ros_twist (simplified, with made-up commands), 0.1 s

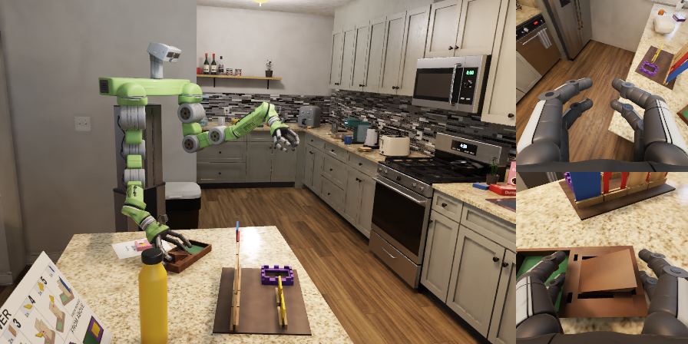R 584 -427 958, 81 11 -58, 14 -99 1, 106, tips 18 -61 147, 18 61 146, -18 64 146, -18 -64 146. L 718 183 1311, 76 -31 -58, -38 -93 0, 27, tips 18 21 147, 18 -22 147, -18 -22 147, -18 22 147. Base. Camera 1553 -1402 1620, -52 82 -24, 84 55 4

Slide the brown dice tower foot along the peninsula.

right_twist: {linear: {x: 0.036, y: 0.156, z: 0.002}, angular: {x: -0.03, y: 0.01, z: 0.58}}
right_gripper: {position: 0.106}
right_thumb: {thumb_x: 0.000, thumb_y: 0.000, thumb_z: 0.000}
right_index: {index_x: 0.000, index_y: 0.000, index_z: 0.000}
right_middle: {middle_x: 0.000, middle_y: -0.010, middle_z: 0.000}
right_ring: {ring_x: 0.000, ring_y: 0.011, ring_z: 0.000}
left_twist: {linear: {x: 0.000, y: 0.000, z: 0.000}, angular: {x: 0.00, y: 0.00, z: 0.00}}
left_gripper: {position: 0.027}
left_thumb: {thumb_x: 0.000, thumb_y: 0.000, thumb_z: 0.000}
left_index: {index_x: 0.000, index_y: 0.000, index_z: 0.000}
left_middle: {middle_x: 0.000, middle_y: 0.000, middle_z: 0.000}
left_ring: {ring_x: 0.000, ring_y: 0.000, ring_z: 0.000}
cmd_vel: {linear: {x: 0.000, y: 0.000}, angular: {z: 0.00}}
